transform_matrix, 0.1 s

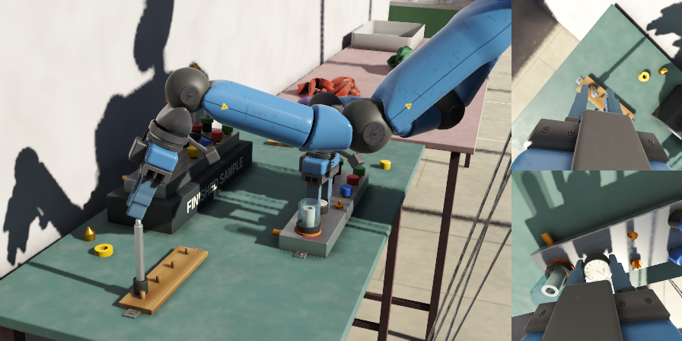R 436 146 60, 0 0 -100, -15 -99 0, 45. L 660 548 183, 35 20 -91, 50 -86 0, 32. Base. Camera 109 1485 655, 31 -88 -35, -94 -35 3
right matrix: 0.988 -0.151 0.002 0.436 -0.151 -0.988 0.001 0.146 0.002 -0.001 -1.000 0.060; gripper: 0.045
left matrix: 0.789 0.504 0.351 0.660 0.461 -0.864 0.204 0.548 0.406 0.001 -0.914 0.183; gripper: 0.032
base: 0.000 0.000 0.000

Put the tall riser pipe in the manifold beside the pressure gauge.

right matrix: 0.823 -0.569 0.002 0.436 -0.569 -0.823 0.000 0.146 0.002 -0.001 -1.000 0.060; gripper: 0.036
